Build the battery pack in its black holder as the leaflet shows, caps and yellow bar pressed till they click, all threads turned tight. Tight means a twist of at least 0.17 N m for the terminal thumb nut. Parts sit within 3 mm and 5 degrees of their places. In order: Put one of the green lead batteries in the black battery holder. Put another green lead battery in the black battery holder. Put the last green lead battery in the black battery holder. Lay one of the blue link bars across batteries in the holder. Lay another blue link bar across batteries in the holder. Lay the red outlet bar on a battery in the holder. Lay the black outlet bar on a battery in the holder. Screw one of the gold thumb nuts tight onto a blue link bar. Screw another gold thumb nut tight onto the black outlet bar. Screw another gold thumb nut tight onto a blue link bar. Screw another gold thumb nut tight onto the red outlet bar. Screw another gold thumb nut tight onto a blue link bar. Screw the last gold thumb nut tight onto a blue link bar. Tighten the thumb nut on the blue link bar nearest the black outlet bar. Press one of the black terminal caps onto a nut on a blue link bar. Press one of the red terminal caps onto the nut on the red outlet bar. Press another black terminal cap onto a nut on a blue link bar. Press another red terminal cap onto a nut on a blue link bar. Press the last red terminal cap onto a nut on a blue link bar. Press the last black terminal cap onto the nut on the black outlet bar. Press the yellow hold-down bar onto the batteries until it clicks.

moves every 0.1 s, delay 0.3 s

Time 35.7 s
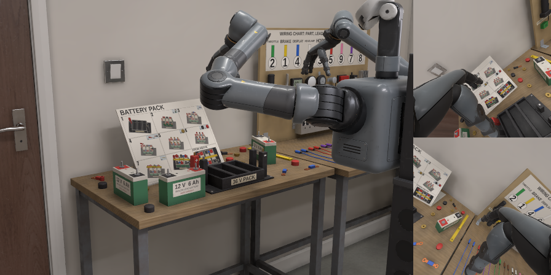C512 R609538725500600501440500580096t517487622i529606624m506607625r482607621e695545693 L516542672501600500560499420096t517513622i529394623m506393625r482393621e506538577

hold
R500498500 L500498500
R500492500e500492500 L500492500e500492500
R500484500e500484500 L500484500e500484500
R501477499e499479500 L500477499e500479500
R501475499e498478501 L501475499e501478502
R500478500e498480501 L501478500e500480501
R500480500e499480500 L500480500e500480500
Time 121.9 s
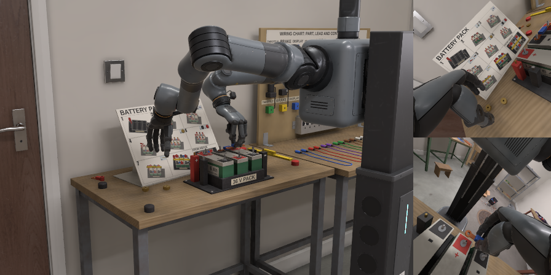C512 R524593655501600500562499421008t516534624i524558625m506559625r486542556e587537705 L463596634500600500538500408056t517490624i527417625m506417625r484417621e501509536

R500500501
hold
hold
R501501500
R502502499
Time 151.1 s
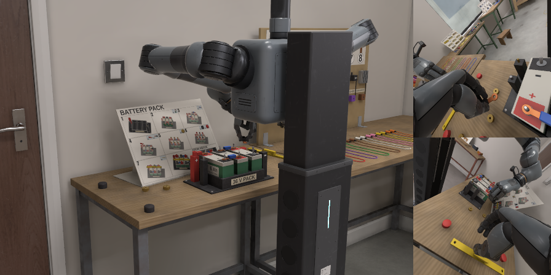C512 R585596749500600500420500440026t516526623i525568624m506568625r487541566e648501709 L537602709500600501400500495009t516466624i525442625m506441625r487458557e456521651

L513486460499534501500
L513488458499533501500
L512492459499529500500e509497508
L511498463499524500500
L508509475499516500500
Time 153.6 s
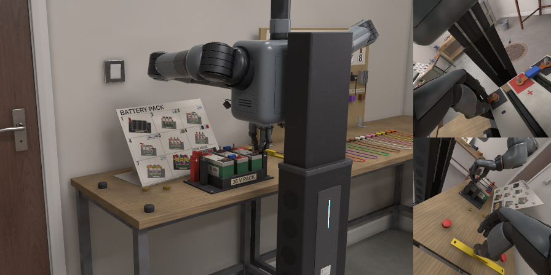C512 R585596749500600500420500440026t516526623i525568624m506568625r487541566e648501709 L547604674500600499436501577009t516466624i525442625m506441625r487458557e462527656

L500502500
L500500500
hold
hold
hold
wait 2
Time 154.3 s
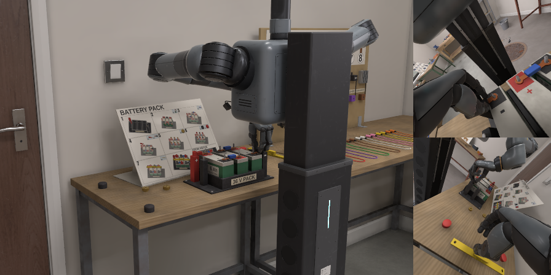C512 R585596749500600500420500440026t516526623i525568624m506568625r487541566e648501709 L547605674500600500436500577008t516466624i525442625m506441624r487458557e462528656

Lt501487496i499507498m500506498r500499500
L500501500t500498500i500501500m500501500r500499500
Lt500501500i500499500m500499500r500501500
L500500500t500501500i500499500m500498500r500501500
Lt500501500i500498500m500498500
L500498500t500502500i500497500m500497500
L500490499t500507499i501493499m500493499r500501503
L500482499t501506499m500494500r500501505
L499477500m500497500r500501505
L500475500t500501500r500501506
L500481499r500500505
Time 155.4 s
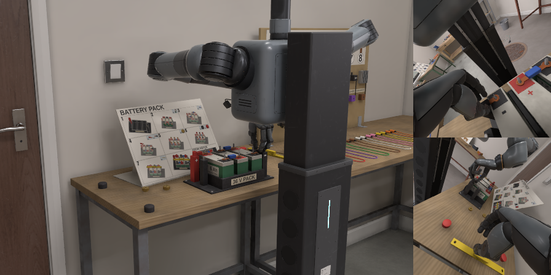C512 R585596749500600500420500440026t516526623i525568624m506568625r487541566e648501709 L547602674500600500436500577021t516472624i525435625m506434624r487459558e461527656

L500489499
L500495500
Lr500500501
hold
hold
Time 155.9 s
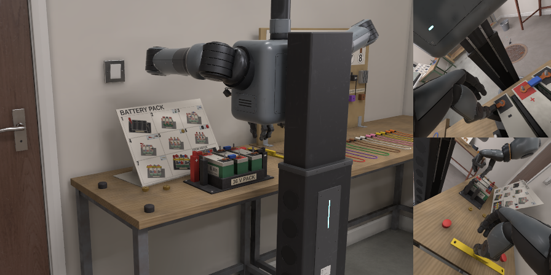C512 R585596749500600500420500440026t516526623i525568624m506568625r487541566e648501709 L547592674500600500436500577025t516475624i525432624m506433624r487460566e460523655

R500498500 L500499500e501495501
R500493500e500494500 L500494500e501490501
R500487500e500487500 L500487499e500486500
R500481499e500481500 L500481499e500482500
R500476499e500477499 L500476499e500478500
R500473499e500476498 L500473500e500477500
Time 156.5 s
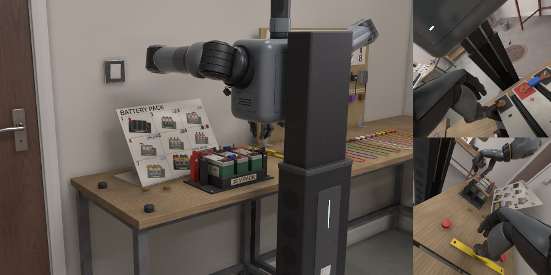C512 R585595749500600500420500440026t516526623i525568624m506568625r487541566e648500708 L547591675500600500436500577025t516474624i525432624m506433624r487460567e460521655

R500476500e500478499 L500476500e500478500
R500480500e500480500 L500480500e500480500
R500481500e500481500 L500481500e500480500
R500482500e500482500 L500482500e500482500
R500481500e500482500 L500481500e500482500
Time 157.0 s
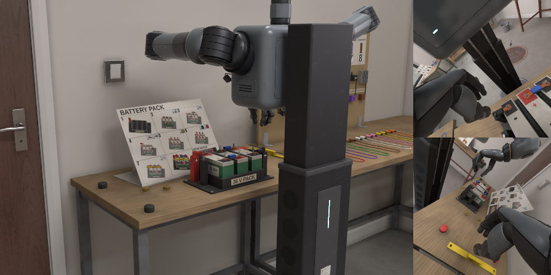C512 R585582749500600500420500440026t516526623i525568624m506568625r487541566e648488708 L547578674500600500436500577025t516474624i525432624m506433624r487460567e460509655

R500482500e500482501 L500482500e500482500
R500481500e500481501 L500481500e500481500
R500480500e500480500 L500480499e500480500
R500480500e500480500 L500480499e500480500
R500481499e500481500 L500481500e500480500
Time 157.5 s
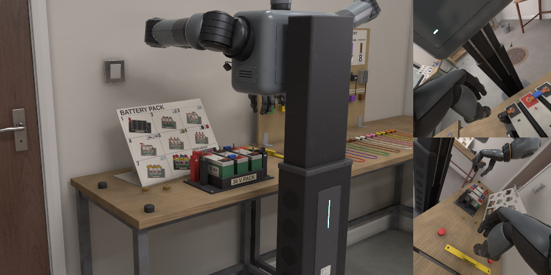C512 R585571749500600500420500440026t516526623i525568624m506568625r487541566e648477708 L547567675500600500436500577025t516474624i525432624m506433624r487460567e460499655

R500485500e500483501 L500485500e500483500
R500491500e500488502 L500491500e501487500
hold
hold
hold
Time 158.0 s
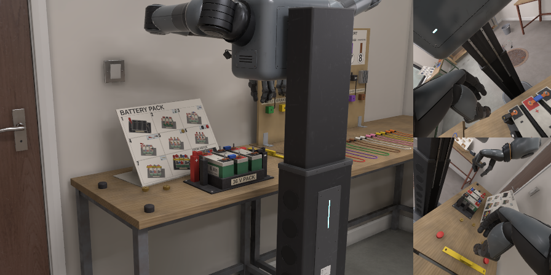C512 R585561749500600500420500440026t516526623i525568624m506568625r487541566e648467708 L547557674500600500436500577025t516474624i525432624m506433624r487460567e460488655

hold
hold
B498500500
B488500500
B473500500
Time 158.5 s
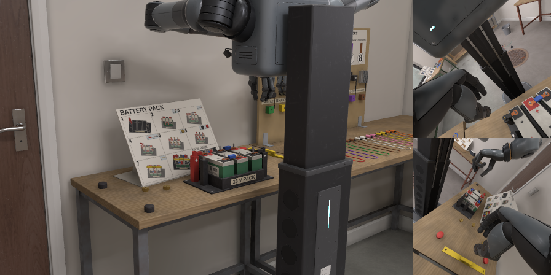C512 R585561749500600500420500440026t516526623i525568624m506568625r487541566e648466709 L547557675500600500436500577025t516474624i525432624m506433624r487460567e460487655

B459500499
B450500498
B446500498
B448500498
B456500499
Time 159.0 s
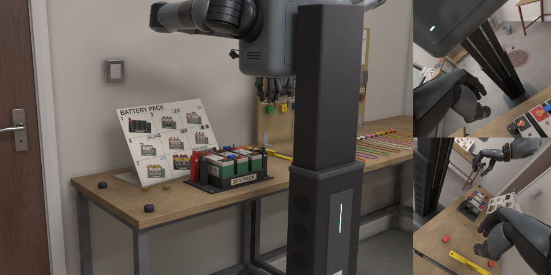C512 R593561740501600499420500439026t516526623i525568624m506568625r487541566e654466700 L554557665501600500436501577025t516474624i525432624m506433624r487460567e466487646

B470500499
B485500500
B497500507
B503500523
R497500502 B506500542
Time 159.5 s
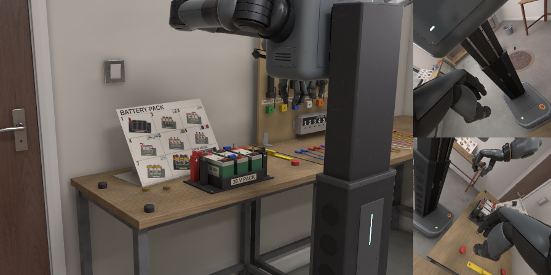C512 R609560719500600500420500440026t516526623i525568624m506568625r487541566e670465680 L570556644500600501436499577025t516474624i525432624m506433624r487460567e482486627

L497500499 B507501556
R497499498 B507501561
B507501559
B506501550
B504500535
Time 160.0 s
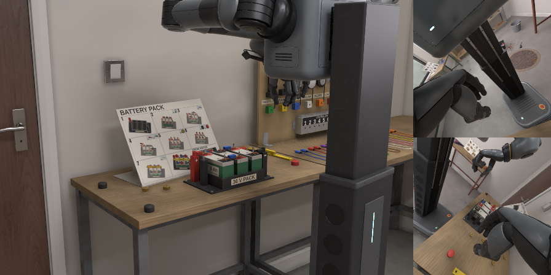C512 R589560724500600500429500430026t516526623i525568624m506568625r487541566e659465689 L560557645500600500427500568025t516474624i525432624m506433624r487460567e477486617

B502500516
R504499500 L504499500
hold
hold
L499500500
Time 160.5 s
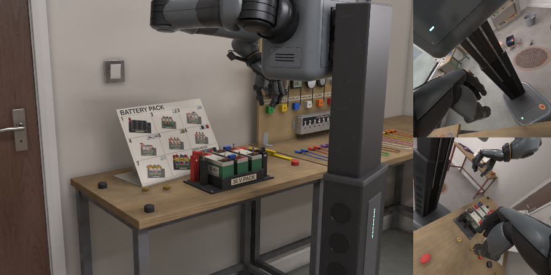C512 R567560724501600500439500421026t516526623i525568624m506568625r487541566e639466702 L550557642500600500418500557025t516474624i525432624m506433624r487460567e472487600

hold
hold
hold
hold
Ri500501501
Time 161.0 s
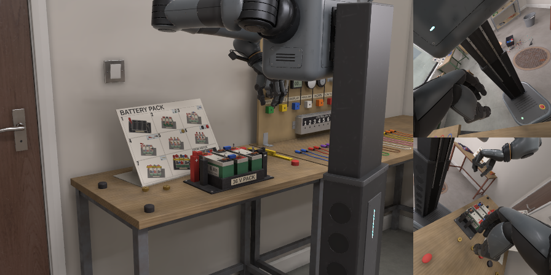C512 R569560725500600500439500421026t516526623i525568624m506568625r487541566e640465701 L551556642500600500418500558025t516474624i525432624m506433624r487460567e472487601

Rt500493502i501509502m500504501r500499503
Rt500480502i502522502m500516502r501497519
Rt500469500i503528500m500524502r499519545
Rt501469497i502526498m500527501r496552551
Ri502517496m500523498r495566532
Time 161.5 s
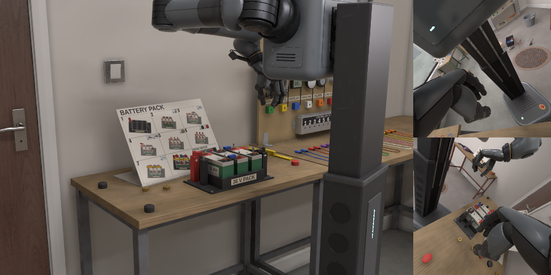C512 R569560725500600500439500421034t516522625i526573626m506571625r487540568e640465701 L551556642500600500418500558025t516474624i525432624m506433624r487460567e472487601

Rm500515497
Ri500504499r498519498
Rr499507499
hold
hold
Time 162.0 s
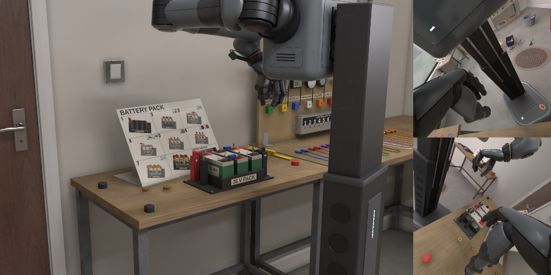C512 R569560725500600500439500421096t517488622i529605623m506605625r482602622e640465701 L551556642500600500418500558025t516474624i525432624m506433624r487460567e472487601

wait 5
R499501501t500503501m500499500 L498501500
R495508505500503500500t500512501i499494501m500493500r501494500 L489505499500497500500
R489517510500506500500t500517501i499489501m500488500r501489500 L477509498500493500500
R482526516500510500500t499514500i499489500m500487500r501489500 L464514497500489500500
R477533521500513500500t499512500i499488500m500488500r501489500 L454519496500485500500
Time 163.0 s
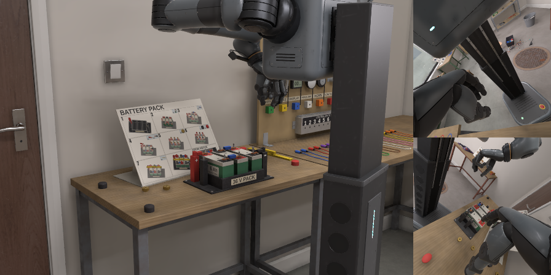C512 R569560725500600500439500421096t517488622i529606623m506607624r482607621e640466701 L551557642500600500418500558025t516474624i525432624m506433624r487460567e472487601

R475538524501517500500t500513500i499488500m500488500r501489500 L448521495500480500500e481502456
R473541526501520500500t500513500i499487500m500488500r501489500 L445522495500477500500e484499455
R473542526501522501500t500506500i499488500m500488500r501489500 L445523494500476500500
R474542526501523501500t500503500i499494500m500490500r501488500 L446523494500475500500
R474542527501523500500t500502500i500495500m500495500r500495500 L446522495500473500500
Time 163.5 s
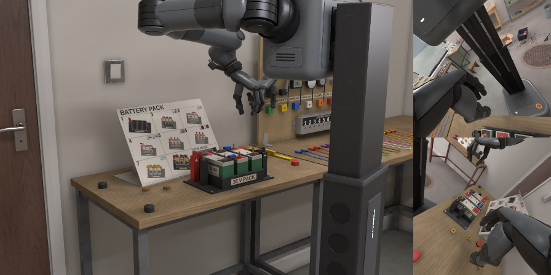C512 R558576734501600499423500436062t517510623i527588625m506588624r484590621e634479709 L530565640500600500407500536025t516474624i525432624m506433624r487460567e463489584

R473542526501522500500i500496500m500497500r500495500 L445522495500473500500e497502464
R474540525502520501500t500503500 L444523495500474501500e499501471
R476537523502517501500t500503500m500498500 L445523495500475501500e501506477
R480533520501514500500t500501500m500499500 L448522496501477500500e501506482
R485530516501511500500t500504500i500497500m500499500e473523498 L451521496501480500500e502508486
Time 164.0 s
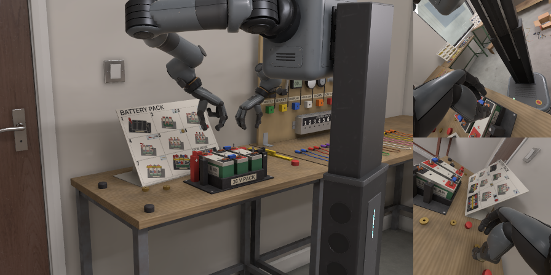C512 R543599748501600498404500472041t517518623i526575625m506575624r485577621e621499713 L500578637501600500401501487025t516474624i525432624m506433624r487460567e459490561

R491526511502507501500t500500501i500500501 L457518496500483500500e502511490
R495520506502504501500t500499500i500501500 L464517497500487500500e502510495
R499512501 L474517498500491501500e501508500
Rm500501500 L482514499500494501500e501507501
R501500501 L490508499e501504500
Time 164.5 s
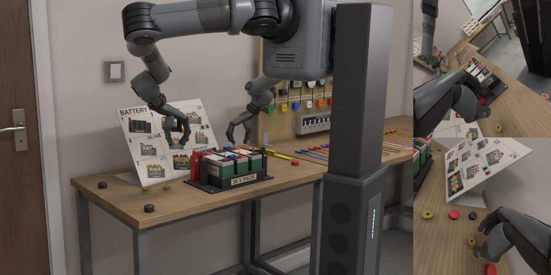C512 R533616758500600499400500496035t517521624i526572625m506573624r485575621e606514713 L472590634501600500415500448025t516474624i525432624m506433624r487460567e459495551

L497502499500499500500
hold
hold
hold
hold
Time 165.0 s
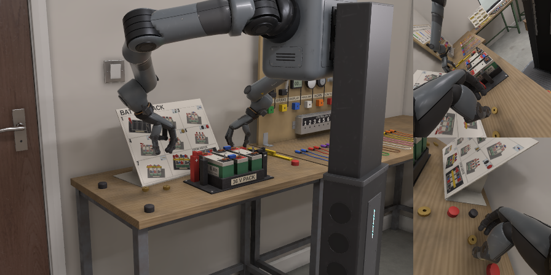C512 R532620759499600500400499497038t517519624i526574625m506574624r485575621e604516712 L463596633500600500420500440025t516474624i525432624m506433624r487460567e460498552

hold
R501499500
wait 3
R497507497
R495514495
R496518496500500499500
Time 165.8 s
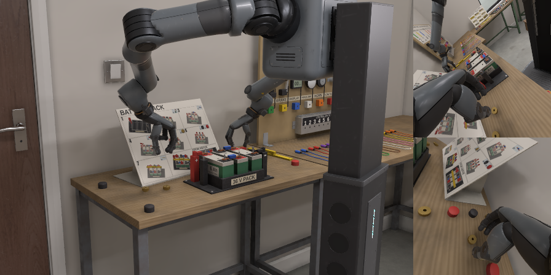C512 R533619759499600500400499497038t517519624i526574625m506574624r485575621e605516712 L463596633500600500420500439025t516474624i525432624m506433624r487460567e460498552

R497518498
R499516498
R501511499
R501505500
hold
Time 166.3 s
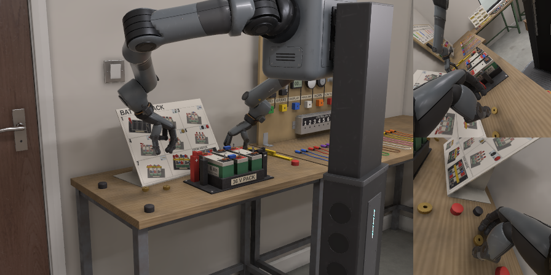C512 R531627757500600500400500497038t517519624i526574625m506574624r485575621e599522709 L463596633500600500420500439025t516474624i525432624m506433624r487460567e460498552

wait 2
Rt500505500i500496500m500495500r501494500
R500501500
Rt500505500i500496500m500495500r501494500
Rt500504500i500495500m500495500r501494500
Rt500504500i500495500m500495500r501494500
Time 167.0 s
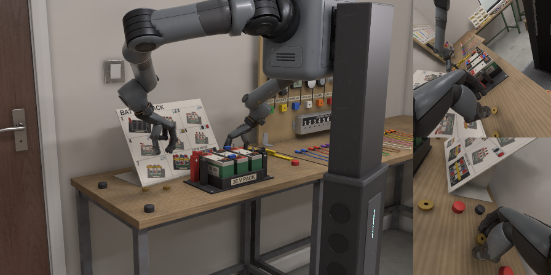C512 R531629757500600500400500497037t517520624i526574625m506573624r485573621e598524708 L463596633500600500420500439025t516474624i525432624m506433624r487460567e460498552

Rt500504500i500495500m500495500r501494500
Rt500504500i499495500m500495500r501494500
Rt500504500i499494500m500495500r501494500
Rt500505500i499494500m500495500r501494499
Rt500499500i499493500m500501500r501494499
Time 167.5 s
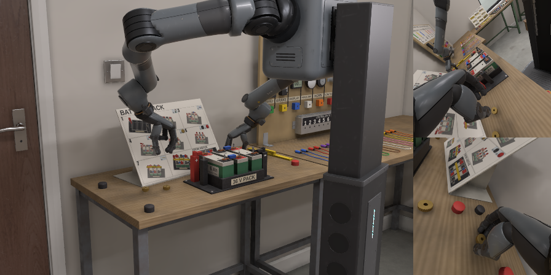C512 R530629757500600500400500497024t517526624i525568625m506565624r486563621e597524708 L463596633500600500420500439025t516474624i525432624m506433624r487460567e460498552

Ri499493499r501494500
Ri499493499
Rt500505499i500497499m500498499r500501500
Rt501511498i500497499m500496499
Rt501516496i500494498m500495499
